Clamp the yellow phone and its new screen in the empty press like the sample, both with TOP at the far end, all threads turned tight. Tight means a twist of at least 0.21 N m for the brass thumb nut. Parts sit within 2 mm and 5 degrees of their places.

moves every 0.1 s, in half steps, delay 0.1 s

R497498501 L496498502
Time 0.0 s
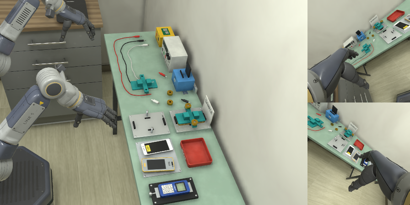C547 R470713423500600500597500525096t515488623i521606624m504606625r487607622l472604602e401713376 L441702521500600500403500475096t515512623i521394624m504394625r487393622l472396602e375699473

R497494501 L496494502
R496480502e500482500 L497482501e500482500
R498464503e500466500 L497466501e500466500
R496452502e502456501 L496452502e502456501
R496448502e504454501 L496448502e503452502
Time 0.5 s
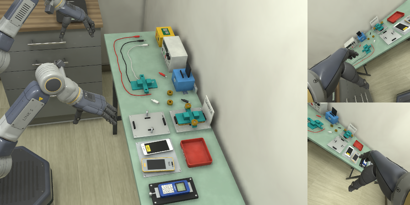C547 R470708423500600500597500525096t515488623i521606624m504606625r487607622l472604602e401709376 L441697520500600500403500475096t515512623i521394624m504394625r487393622l472396602e375695473

R499450502e504454501 L499452502e503454502
R499456502e502458501 L499458502e502460501
R496458502e500460500 L497458501e502460501
R496460502e500462500 L496460502e500462500
R496468502e497468501 L496468502e498466499
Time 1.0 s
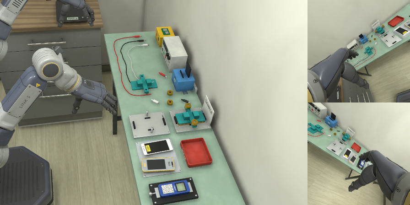C547 R470696423500600500597500525096t515488623i521606624m504606625r487607622l472604602e402696376 L441684520500600500403500475096t515512623i521394624m504394625r487393622l472396602e376682473

R497482501e494480501 L496482502e496478499
R497494501
hold
hold
hold
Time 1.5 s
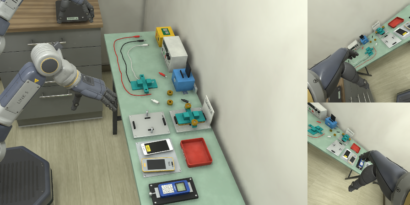C547 R470693423500600500597500525096t515488623i521606624m504606625r487607622l472604602e401692376 L441681520500600500403500475096t515512623i521394624m504394625r487393622l472396602e375678473

hold
L498498503
L499496509499496497500
L502492516500492493500e509514508
L505486522500488488500e515524514
L508482529500484486500e520530520
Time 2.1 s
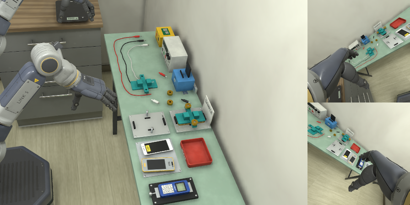C547 R470692423500600500597500525096t515488623i521606624m504606625r487607622l472604602e401692376 L442680522502600500404502472096t515512623i521394624m504394625r487393622l472396602e376679474

L508478536500480481500e525536528
L509474542501476479500e529544536
L509472542502476475500e528548542
L509470542501476472500e530556553
L506470542501476469500e531560563
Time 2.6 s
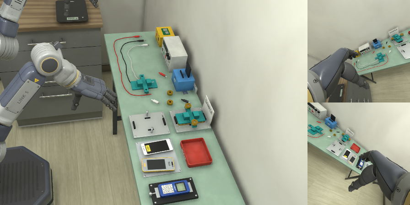C547 R470692423500600500597500525096t515488623i521606624m504606625r487607622l472604602e401692376 L446674531520598503413519454096t515512623i521394624m504394625r487393622l472396602e383689482

L503474543502478468500e527564572
L503480540502482468500e520568582
L501488534502486471500e514570592
L497500527502490475500e503570598
L494516517501496479500e492570600
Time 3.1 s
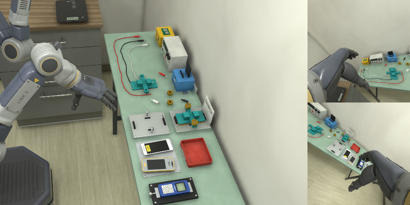C547 R470692423500600500597500525096t515488623i521606624m504606625r487607622l472604602e401692376 L448668542546588511432543440096t515512623i521394624m504394625r487393622l472396602e389707503

L491532511499500483500e478568600
L488548504495504490500e464564599
L484564499492506497500e451556594
L478578500491510506500e442550586
L474586507493512515500e440542573
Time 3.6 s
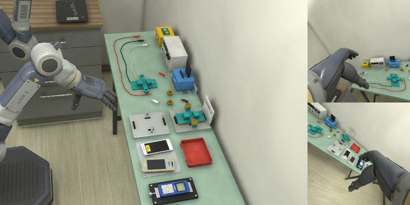C547 R470692423500600500597500525096t515488623i521606624m504606625r487607622l472604602e401692376 L447678544557582510438550440096t515512623i521394624m504394625r487393622l472396602e381724530

L471588522499514523500e444532561
L470586538505516532500e449522553
L468580553512518536500e454516544
L463574560515520536500e456512538
L459568559511522534500e456512531
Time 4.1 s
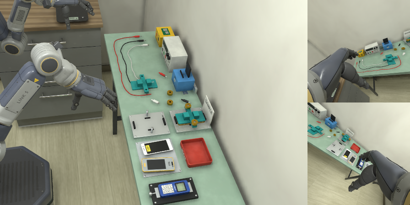C547 R470692423500600500597500525096t515488623i521606624m504606625r487607622l472604602e401692376 L439702551537593505420534450096t515512623i521394624m504394625r487393622l472396602e366733546

L456562553508522532500e458510525
L452558545506522528500e456510519
L452552538502522523500e456510512
L453546532500522519500e460508507
L455540528499522516500e465506503
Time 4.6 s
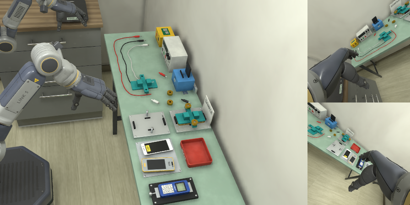C547 R470692423500600500597500525096t515488623i521606624m504606625r487607622l472604602e401692376 L427719564511599507405513470096t515512623i521394624m504394625r487393622l472396602e353736552

L457534522497522512500e467506500
L460530517496520509500e471504498
L464526512496516507500e474504495
L468520508497514505500e480504494
L474514507496514502500e483502494
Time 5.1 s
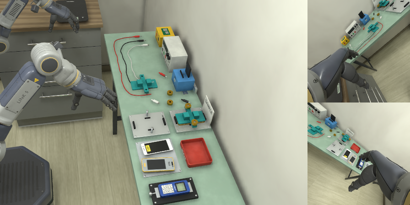C547 R470692423500600500597500525096t515488623i521606624m504606625r487607622l472604602e401692376 L415729569501600504401502489096t515512623i521394624m504394625r487393622l472396602e344738551

L477510506496512502500e487500494
L481510504497510501500e489500495
L486508503497508501500
L489504502
L492502502498502499500
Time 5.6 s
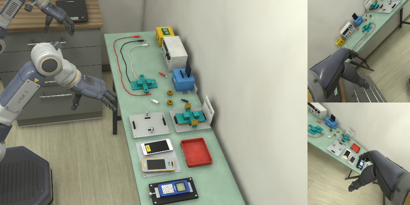C547 R470692423500600500597500525096t515488623i521606624m504606625r487607622l472604602e401692376 L410732570500600501400500500096t515512623i521394624m504394625r487393622l472396602e340738549

L494500501
hold
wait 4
L496498502
hold
hold
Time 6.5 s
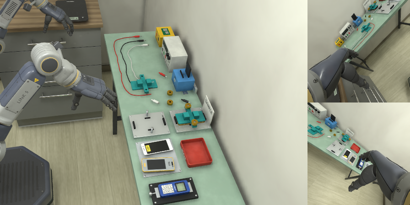C547 R470692423500600500597500525096t515488623i521606624m504606625r487607622l472604602e401692376 L409732570500600500400500501096t515512623i521394624m504394625r487393622l472396602e340738549

L497500501
B503498500
B511493500
B520486499
B529480499
B536475498
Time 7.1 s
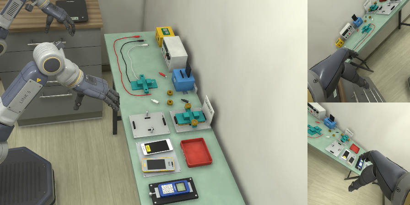C547 R473692422500600500597500524096t515488623i521606624m504606625r487607622l472604602e406692375 L413732569501600500400501501096t515512623i521394624m504394625r487393622l472396602e345738547

B543471498
B548467498
B551464498
B553463498
B555462498
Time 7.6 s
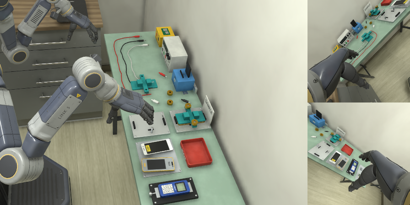C547 R501692410500600500597500524096t515488623i521606624m504606625r487607622l472604602e432692364 L442732558500600500400500502096t515512623i521394624m504394625r487393622l472396602e372738537

B555462498
B553464498
B549467498
B544470498
B538473498
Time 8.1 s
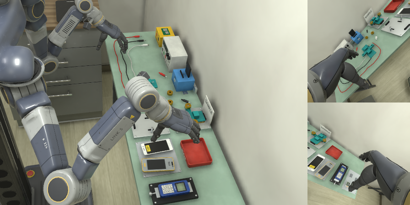C547 R534693396499600500597501523096t515488623i521606624m504606625r487607622l472604602e464692351 L476732544500600500400500503096t515512623i521394624m504394625r487393622l472396602e406738524

B531478498
R493496503 B523484499
B514490500
hold
hold
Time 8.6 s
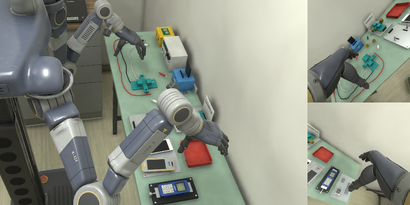C547 R551693389499600500597501523096t515488623i521606624m504606625r487607622l472604602e481692343 L494732537500600500400500503096t515512623i521394624m504394625r487393622l472396602e423739517

hold
hold
hold
hold
hold
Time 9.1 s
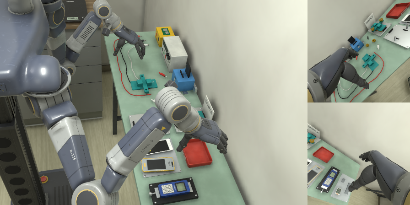C547 R550692389500600500597500523096t515488623i521606624m504606625r487607622l472604602e481692344 L493732538500600500400500503096t515512623i521394624m504394625r487393622l472396602e423738517

hold
hold
hold
hold
Li499500500m500507500r500502500
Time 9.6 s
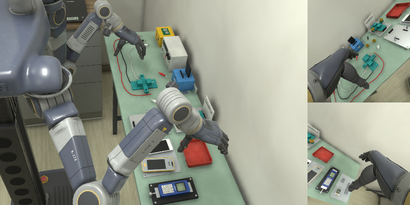C547 R551692389500600500597500523096t515488623i521606624m504606625r487607622l472604602e481692344 L493732537500600500400500503096t515512623i521394624m504394625r487393622l472396602e423738517

Li497500500m500533494r500520501l501508504
Li495500500m501556473r501552487l503537506
Li495500500m502552456r502563457l507561486
Lm502529460r502544447l506555457
Lm501509477r502516459l505528452
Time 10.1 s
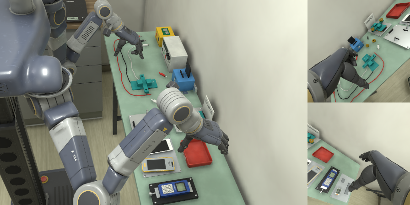C547 R551692389500600500597500523096t515488623i521606624m504606625r487607622l472604602e481692344 L493732537500600500400500503076t515512623i517395624m505448601r488444608l474433608e423738517

Lm501503492r501502486l501504471
Lm500501494r500500498l500499491
Lm500500496r500500498
Lr500500498l500500498
Lr500500498
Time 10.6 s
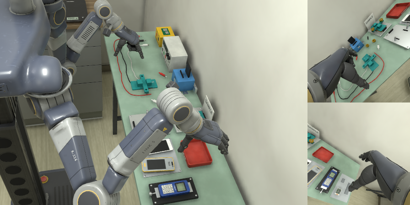C547 R551692389500600500597500523096t515488623i521606624m504606625r487607622l472604602e481692344 L493732537500600500400500503072t515512623i515395624m506457575r490461569l479461561e423738517

Ri501500500r500489501l500498501 Lr500500498
Ri502500500m501500500r500458494l502476507
Rm502500500r502436467l506446496 Lr500499499
Ri502500500m502500500r503448447l507438468
Rr502476454l504461454
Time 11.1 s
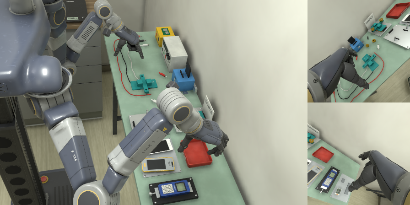C547 R551692389500600500597500523096t515488623i523605624m505606625r488551604l476565606e481692344 L493732537500600500400500503072t515512623i515395624m506457575r490460566l479461559e423738517

Rr501496475l502487462
Rr500500493l500501483
hold
Rr500500498
Rl501500499
Rt500501500i500499500m500499500
R492516512500488500500t500509501i500488501m500491500
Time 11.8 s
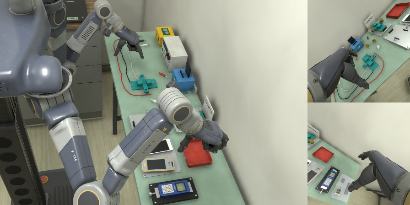C547 R551692389500600500597500523096t515488623i524605624m506606625r490540567l478539561e481692344 L493732537500600500400500503072t515512623i515395624m506457575r490460566l479461559e423738517

R484546528500468500500t500512501i500485501m500488500
R478570541500450500500t500513501m500488500
R474582550500442500500t500504500m500495500
R474586555501438498500t500504500m500495500e474554521
R474588555501438498500t500504500i500498500l500500499e476548522
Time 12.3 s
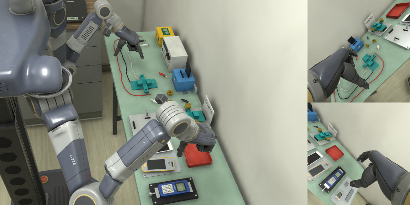C547 R547706397499600500585501553076t515501624i524590625m506593625r490540566l479539560e477702347 L493732537500600500400500503072t515512623i515395624m506457575r490460566l479461559e423738517

R475588553500438500500t500512501i499494501m500494500r500501498l500500498e484542525
R475588553500438500500t500501500i500501500m500499500r500501500l500500499e490536527
R473588552501438498500i500502500l500500501e495530526
R473588552501438498500r500500501l500500501
R474588550500438500500
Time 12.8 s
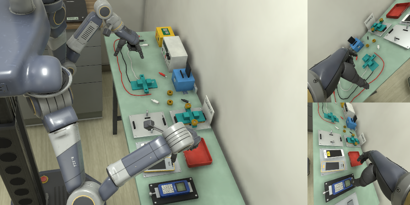C547 R541731411500600500541500591068t515506625i524589626m506589625r490541566l479539559e473713353 L493732537500600500400500503072t515512623i515395624m506457575r490460566l479461559e423738517

R474588550500440500500
R479588544501448498500
R484584532499462497500
R489568517498478499500e505510515
R494548506e500506507
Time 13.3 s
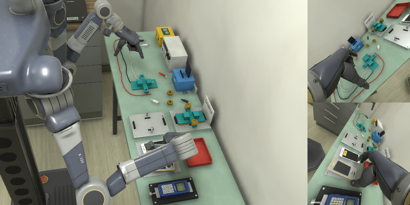C547 R535755424500600500492500600072t515504624i524590626m506590625r490540566l478539560e475719361 L493732537500600500400500503072t515512623i515395624m506457575r490460566l479461559e423739517

R497526501501498498500
R498510499
R498500499500500500500
hold
hold
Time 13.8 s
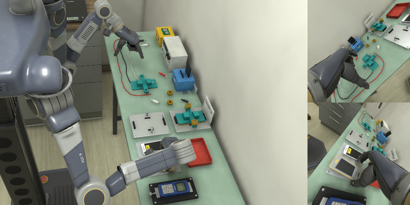C547 R535762424500600500488500599072t515504624i524590626m506590625r490540566l478539560e475720362 L493732537500600500400500503072t515512623i515395624m506457575r490460566l479461559e423739517

hold
hold
hold
R497496501
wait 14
R498502499
R498520499
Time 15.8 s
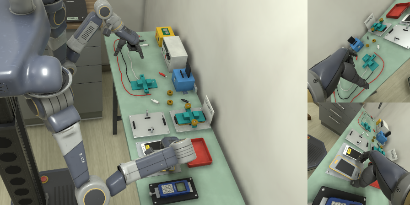C547 R535762424500600500488500599072t515504624i524590626m506590625r490540566l478539560e475720362 L493732537500600500400500503072t515512623i515395624m506457575r490460566l479461559e423739517

R498536499
R498538499
R497530501
R497516501
hold
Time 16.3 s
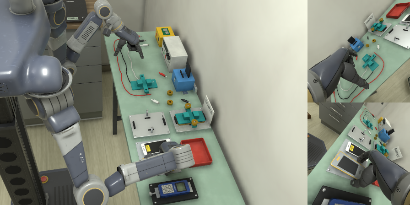C547 R535770424500600500488500599072t515504624i524590626m506590625r490540566l478539560e473722364 L493732537500600500400500503072t515512623i515395624m506457575r490460566l479461559e423739517

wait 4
Rt500503500i500499500m500498500
Rt500506500i500496500m500495500
hold
Rt500505500i500496500m500495500
Rt500505500i500496500m500495500
Ri500496500m500495500
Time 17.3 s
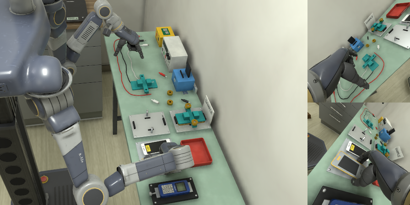C547 R535770424500600500488500599062t515509624i524586626m506585625r490540566l478539560e473722364 L493732537500600500400500503072t515512623i515395624m506457575r490460566l479461559e423739517

Rt500504500i500496500m500495500
Rt500499500i500495500m501500500
Ri500499500
Rt500507500i500498500m500496499r500500499
Rt501517498i499495499m500492498r500500497l501500497
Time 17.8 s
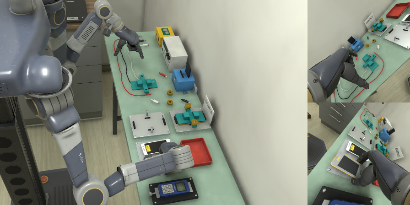C547 R535770424500600500488500599058t515510624i524582626m507583626r490540566l478539560e473722364 L493732537500600500400500503072t515512623i515395624m506457575r490460566l479461559e423739517

Rt501524497i499491499m499489498
Ri499490499r500500497
R497480501t501523497i499488499m500487498r500500497l501500497
R497456501
R498438499r500500497e514480485
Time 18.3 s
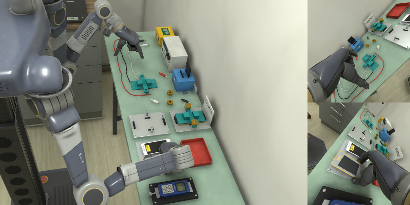C547 R535769424500600500488500599054t515513624i523582625m506581625r490540562l479539556e473722364 L493732537500600500400500503072t515512623i515395624m506457575r490460566l479461559e423739517

R498432499i500489499r500500497l500500498e518476483
R498440499
R499456502t502523496m499489498r500501497l500500498
R499476502
hold
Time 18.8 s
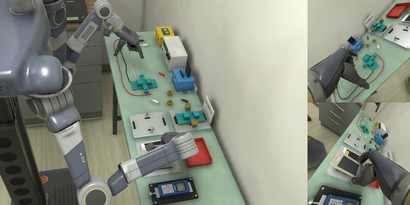C547 R535754424500600500488500599054t515512625i524581625m507581625r490540558l479539553e477717361 L493732537500600500400500503072t515512623i515395624m506457575r490460566l479461559e423738517

Rr499501499l500501499
hold
hold
Rt501523496r500501499l500501499
hold
R497500501
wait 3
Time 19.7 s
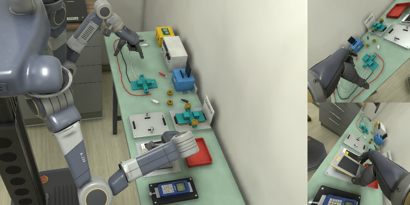C547 R535753424500600500488500599054t515512625i524581626m506581625r490542556l478541551e477717361 L493732537500600500400500503072t515512623i515395624m506457575r490460566l479461559e423738517

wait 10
R492498535500498500500
R484498573500496500500
R480498597500494500500e536500533
R481498607500494500500e543496537
R478498610500492500500e546496547
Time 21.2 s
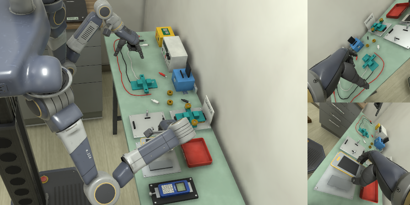C547 R532753440500600500485500599054t515512624i524581626m506581625r490542556l478541551e481718365 L493732537500600500400500503072t515512623i515395624m506457575r490460566l479461559e423738517

R478498610500492500500e547494552
R478500610501494498500e547492557
R477506605501494498500e540492559
R482530586501494498500
R487552561
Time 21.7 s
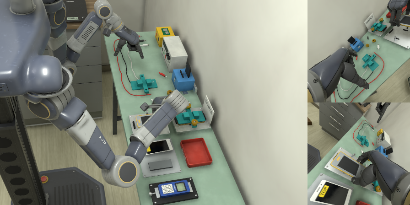C547 R526755470500600499478501598054t515512624i524581626m506581625r490542556l478541551e494716380 L493732538500600500400500503072t515512623i515395624m506457575r490460566l479461559e423739517

R492554531502498501500
R497542508
R499522497
R498506496
hold
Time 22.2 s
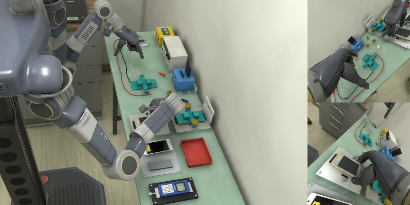C547 R525765476499600500477500597054t515512624i524581626m506581625r490542556l478541551e494718386 L493732537500600500400500503072t515512623i515395624m506457575r490460566l479461559e423738517

hold
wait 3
R499496497
hold
hold
hold
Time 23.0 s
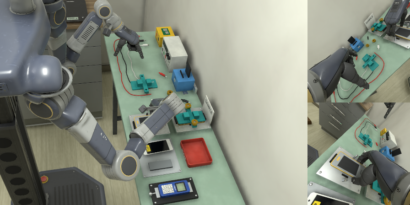C547 R525765475500600500477500597054t515512624i524581626m506581625r490542556l478541551e493718386 L493732538500600500400500503072t515512623i515395624m506457575r490460566l479461559e423738517

hold
hold
Ri498489498m501488497r500501500l500501500
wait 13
R497506501
R497512501499500497500
R497516501
R498516499
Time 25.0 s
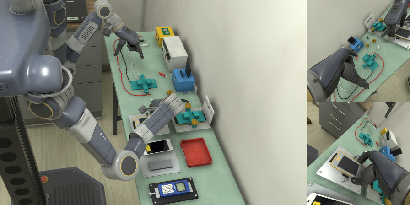C547 R525767476500600500477500597054t515512624i523581625m507581625r490543556l478542551e493719386 L493732538500600500400500503072t515512623i515395624m506457575r490460566l479461559e423738517

R498512499
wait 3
Ri499490499m499489498
hold
Rt501521497i500491500m499490499
Rt500510499i500496500m500496499
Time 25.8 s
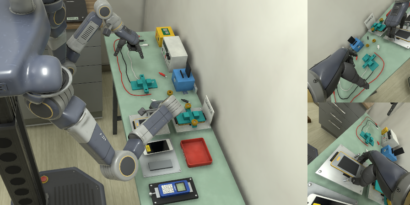C547 R525769476501600500477500597054t515512624i523581625m507580625r490543556l478542551e492720387 L493732538500600500400500503072t515512623i515395624m506457575r490460566l479461559e423738517

Rt500499500i500500499m501500500
Rt500498500i500502500m501501500
Rt500497500i500503500m500503500
Rt500497500i500504500m500504500
Rt500493500i500508500m500509500r500499502l500499501
Rt500495500i500508500m499509500r500499504l501498505
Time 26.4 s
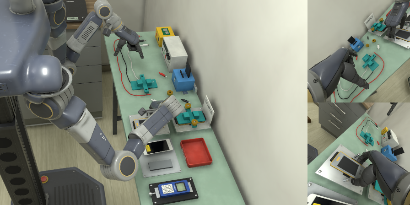C547 R525769476501600500477500597060t515508624i523583625m507583625r490543556l478542551e492720387 L493732538500600500400500503072t515512623i515395624m506457575r490460566l479461559e423738517

Rt500497500i500505500m499508500r500497505l500499503
Ri500501500m499506501r500498506l501498505
Ri500499500r500500504l500500503
R498478499r500501504
R498450499m499502500r500500502l500500502e519482493
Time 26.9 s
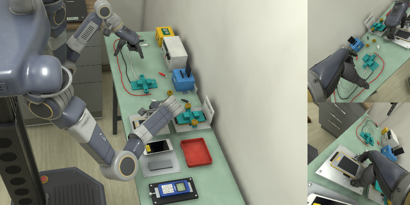C547 R525769476501600500477500597072t515504624i523590625m506592625r490540563l478540557e492720387 L493732537500600500400500503072t515512623i515395624m506457575r490460566l479461559e423738517

R499426487500500500500m500497500r500500502e521476483
R493418467500498500500m500496500r500499501e511478472
R490434439502496501500l501500501e491490456
R487462410502496501500e468504443
R486486398502496501500e451514440
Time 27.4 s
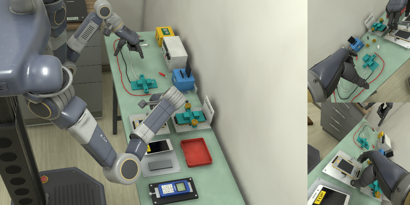C547 R525752469501600500476500597071t515504624i523590625m506590626r490540566l478540559e494716380 L493732538500600500400500503072t515512623i515395624m506457575r490460566l479461559e423738517

R485502395502496501500l500499501e444514442
R486524412501496503500
R489548436499496502500
R492554464
R497544486
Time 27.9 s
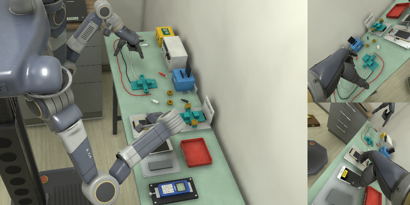C547 R521755445500600502472498596071t515504624i523590625m506590626r490540566l479539560e479720367 L493732537500600500400500503072t515512623i515395624m506457575r490460566l479461559e423739517

R498526499
hold
hold
R498498499
hold
hold
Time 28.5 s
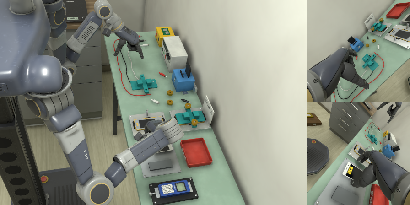C547 R521762443500600501472499596071t515504624i523590625m506590626r490540566l479539560e476722367 L493732537500600500400500503072t515512623i515395624m506457575r490460566l479461559e423739517

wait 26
R497518501t500503500i500497500m500499499
R497536501t500510500i500494500m500495499r500501499l500501498
R497538501t500504500i500497500m500498500r500501500l500500499
R498530499t500499500i500501500r500500501l501500500
R498516499
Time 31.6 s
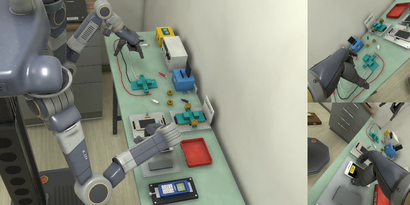C547 R521768443500600501472499596061t515510625i523585625m506586625r490541565l478539559e475724368 L493732537500600500400500503072t515512623i515395624m506457575r490460566l479461559e423739517

Rl500500501
hold
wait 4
Rt500505500i500494500m500495500
hold
Ri500494500m500495500
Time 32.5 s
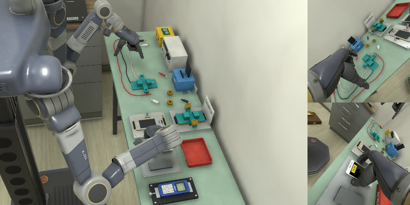C547 R521770443500600501472499596062t515508625i523585625m506585625r490540566l478539560e474724369 L493732537500600500400500503072t515512623i515395624m506457575r490460566l479461559e423739517

Rt500504500i500495500m500495500
Rt500504500i500495500m500495500
Rt500504500i500495500m500495500
Rt500499500i500495500m500495500
Rt500503499i500499500m500498499r500500499
Rt500508499i500499500m500498499r500500498l501501498
